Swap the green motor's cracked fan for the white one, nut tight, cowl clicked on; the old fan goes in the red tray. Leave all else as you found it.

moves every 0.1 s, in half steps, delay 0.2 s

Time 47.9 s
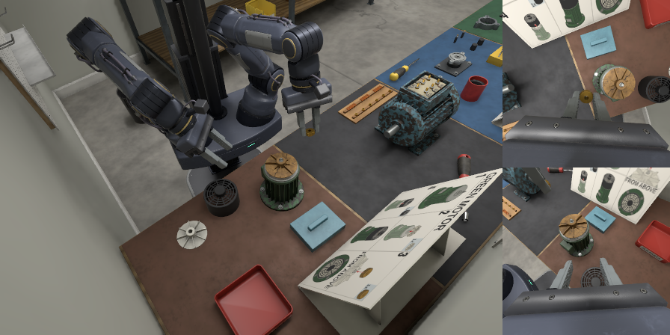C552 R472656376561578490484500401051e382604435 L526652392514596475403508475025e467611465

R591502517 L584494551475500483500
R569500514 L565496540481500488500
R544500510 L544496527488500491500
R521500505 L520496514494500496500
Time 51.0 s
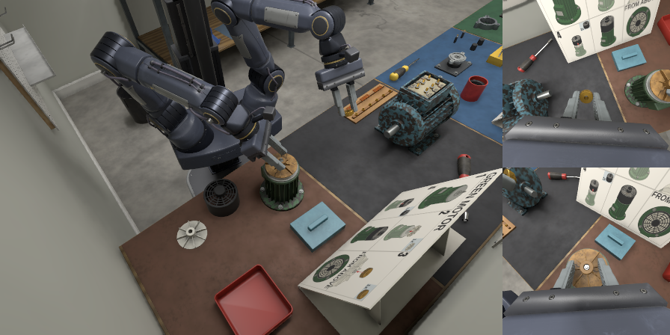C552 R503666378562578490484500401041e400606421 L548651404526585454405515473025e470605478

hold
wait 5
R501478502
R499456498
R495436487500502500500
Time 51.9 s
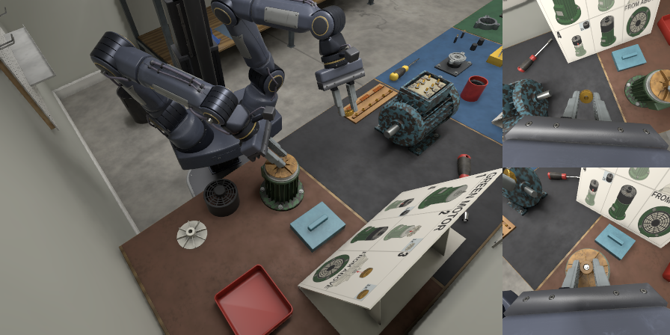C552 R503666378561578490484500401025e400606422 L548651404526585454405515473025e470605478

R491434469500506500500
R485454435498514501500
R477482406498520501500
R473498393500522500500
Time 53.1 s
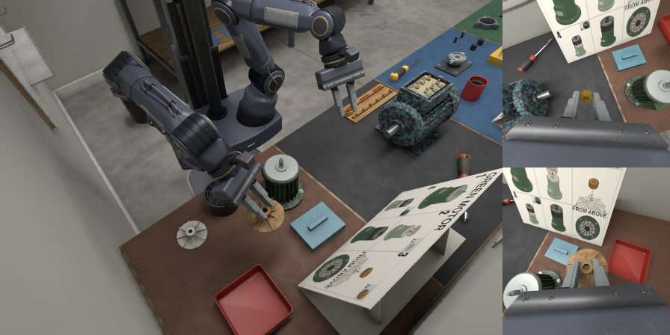C552 R491657331554579471452500412025e409614408 L548651404526585454405515473025e470605478

R475550405497524499500
R477552411498524501500
R477554417498522501500
R482558436500516500500
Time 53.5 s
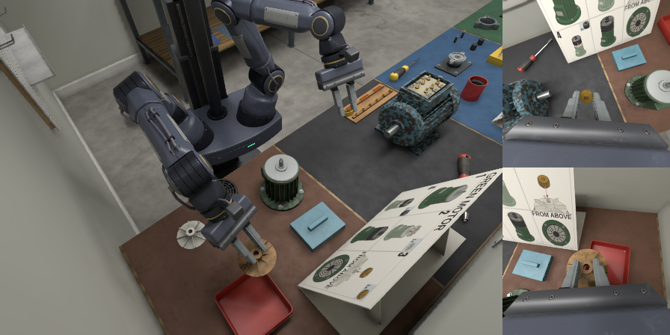C552 R485668307548579461436500423025e417625396 L548651404526585454405515473025e470605478

R488558460500510500500e504538469
R495550480e497526480
R497542492e498514488
R501524502e501506496
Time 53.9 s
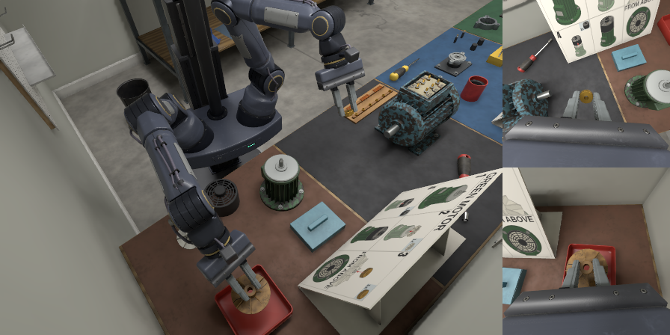C552 R481681295543579456428500430025e418633389 L548651404526585454405515473025e470605478

R499508503
hold
hold
R499518503
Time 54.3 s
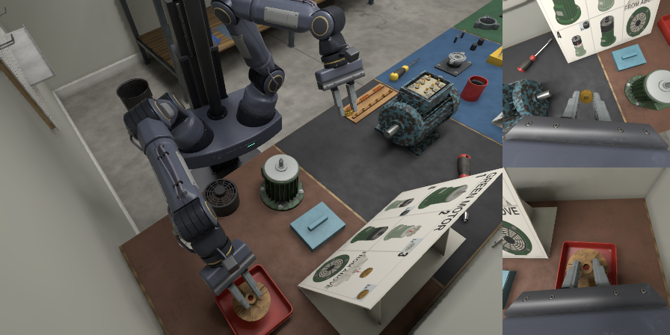C552 R481686294543579456428500430025e418633389 L548651404526585454405515473025e470605478

R501538504
R501548504
R499544504
R499532503
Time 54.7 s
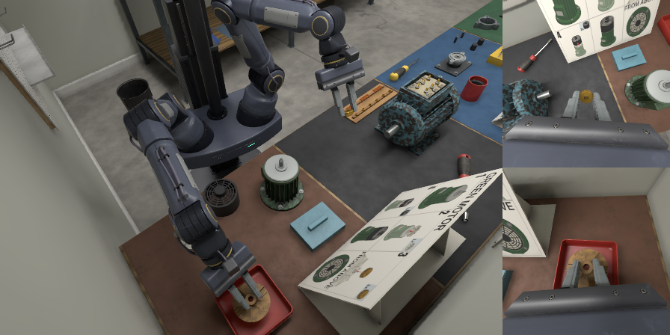C552 R481691294543579456428500430025e418634388 L548651404526585454405515473025e470605478

R501522502499500498521
R501512502
hold
R499498503
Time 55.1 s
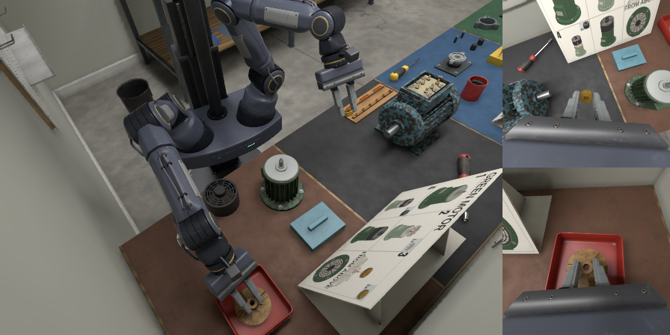C552 R481698295544578456428501430025e418635387 L548651404526585454405515473025e470605478

hold
hold
hold
hold
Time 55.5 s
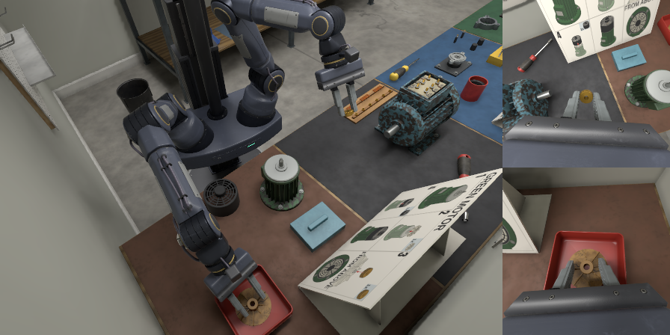C552 R481698295544578456428501430046e418635387 L548651404526585454405515473025e470605478

R493482511
R482464521501500502500
R470442534
R460432544501502504506
R452430555503502503500
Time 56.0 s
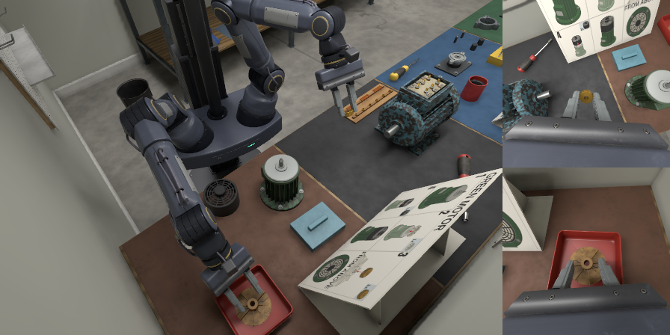C552 R478692298543579456428500431046e414629391 L548651404526585454405515473025e470605478

R442438565
R434452570503500503500
R433466575503500503500
R432480577503502503500
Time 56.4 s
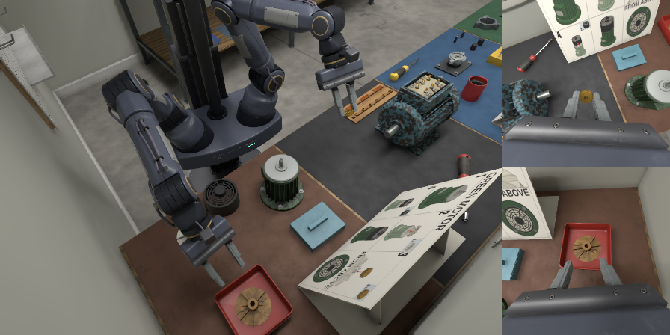C552 R466679311541580457427500431052e405616404 L548651404526585454405515473025e470605478

R430492578503502503500
R430500578
R430506578503500503500
R428514579503500503500
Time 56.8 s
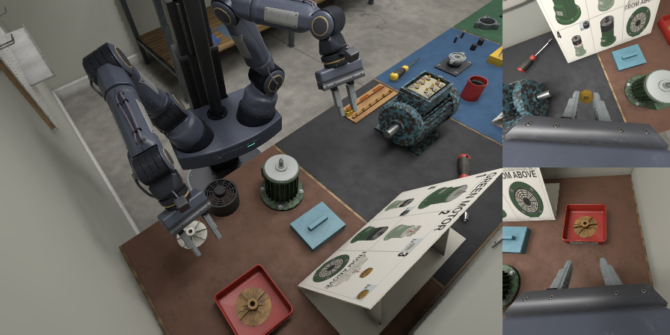C552 R452677327539582457427500432052e393608418 L548651404526585454405515473025e470605478

R433526575503502503500
R437540569505502502500
R447548559503500503500
R460546544503500503500
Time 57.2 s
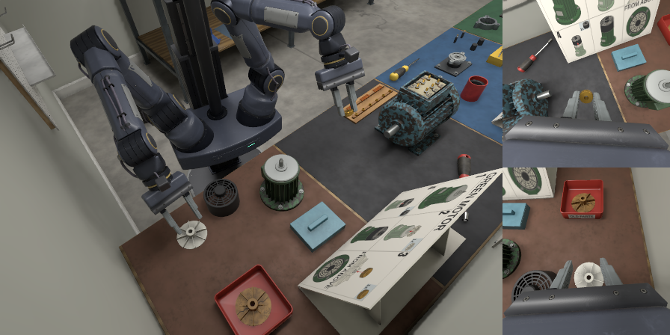C552 R438682343538583459426500433052e383605432 L548651404526585454405515473025e471605478

R477536530
R490518514
hold
R499498503
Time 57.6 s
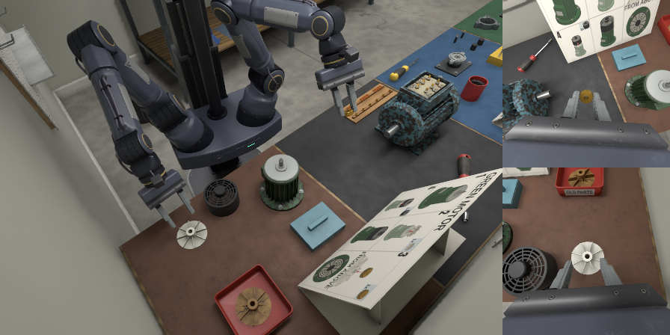C552 R432690349537584460426500433052e381604435 L548651404526585454405515473025e471605478

hold
R500500500500500500492
R507510495
R513522489
R517530483
R519532481
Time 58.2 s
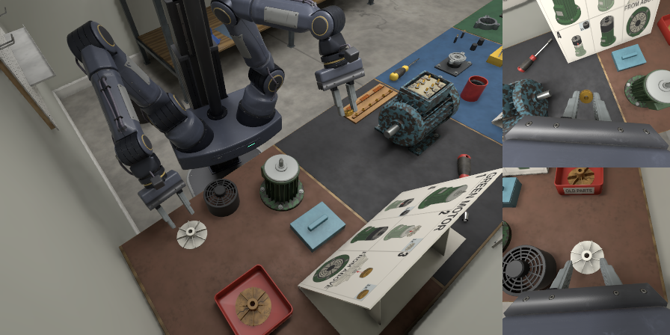C552 R433692348536584460426500433044e382605433 L548651404526585454405515473025e471605478

R517530481
R512524485
R506512494
hold
